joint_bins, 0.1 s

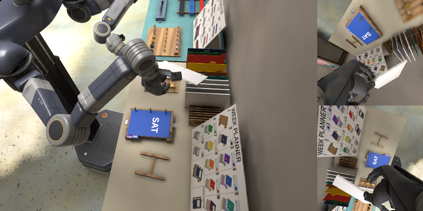R joints 26 90 -57 71 90 -102 151, 566 -61 390, 21 83 -52, -13 -50 -85, 29, tips 14 24 124, 24 69 126, 6 69 125, -10 40 66, -22 39 60. L joints 21 105 -95 124 38 -78 -46, 483 16 360, 100 5 3, -5 52 86, 0, tips 15 -39 124, 24 -53 125, 5 -53 125, -10 -43 56, -22 -42 51. Torso joints 628. Base. Camera 694 -528 956, -19 52 -84, 96 28 -5

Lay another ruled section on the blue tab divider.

128 127 129 128 127 127 128 77 128 128 128 128 128 128 128 128 128 128 128 128 128 128 128 128 128 127 128 127 128 128 0 128 128 128 128 128 128 128 128 128 128 128 128 128 128 128 129 128 128 128
